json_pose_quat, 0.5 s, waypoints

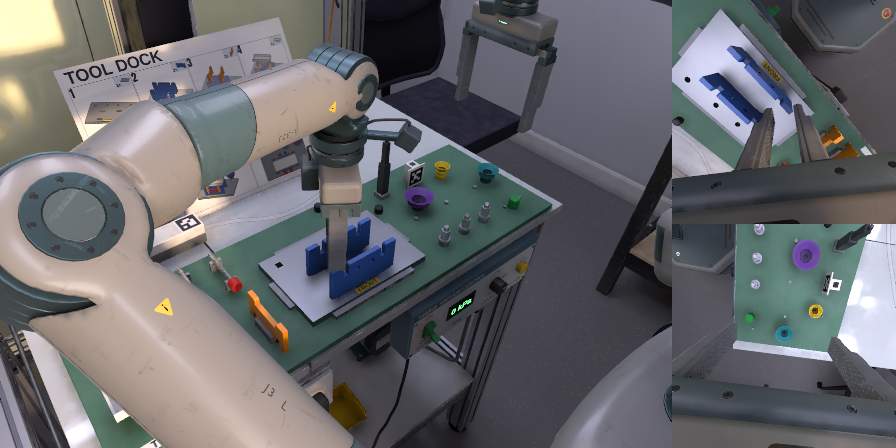R 554 -316 1050, 0 0 -100, 100 2 0, 128. L 489 69 969, 0 0 -100, -84 54 0, 28. Base. Camera 60 400 1485, 60 -46 -65, -60 -80 2
{"right": {"position": [0.554, -0.316, 1.050], "rotation": [0.002, -0.701, -0.713, -0.001], "gripper": 0.128}, "left": {"position": [0.489, 0.069, 0.969], "rotation": [0.001, 0.479, -0.878, 0.002], "gripper": 0.028}, "base": [0.000, 0.000, 0.000]}

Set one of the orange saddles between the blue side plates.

{"right": {"position": [0.554, -0.316, 1.051]}, "left": {"position": [0.494, 0.169, 0.959], "rotation": [0.001, 0.169, -0.986, 0.000]}}
